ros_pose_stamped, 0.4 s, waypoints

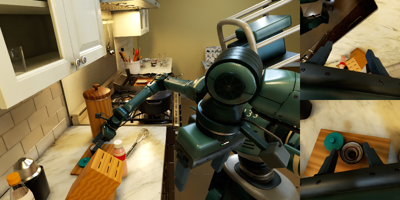R 531 -476 986, 71 -10 -70, -15 -99 0, 59. L 404 194 1290, 2 -26 -97, 100 8 0, 79. Base. Camera 596 434 1565, -36 -85 -38, -91 41 -6
right_pose: {position: {x: 0.5306, y: -0.4765, z: 0.9858}, orientation: {x: 0.919, y: -0.067, z: 0.387, w: 0.028}}
right_gripper: {position: 0.0593}
left_pose: {position: {x: 0.4041, y: 0.1936, z: 1.2896}, orientation: {x: 0.673, y: 0.728, z: -0.089, w: 0.097}}
left_gripper: {position: 0.0792}
base: {forward: 0.0000, left: 0.0000, turn_left: 0.000}

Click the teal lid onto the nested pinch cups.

right_pose: {position: {x: 0.5285, y: -0.4729, z: 1.0036}, orientation: {x: 0.929, y: -0.074, z: 0.363, w: 0.029}}
right_gripper: {position: 0.0553}
left_pose: {position: {x: 0.4044, y: 0.1944, z: 1.2897}, orientation: {x: 0.673, y: 0.728, z: -0.089, w: 0.098}}
base: {forward: 0.0001, left: 0.0004, turn_left: 0.000}
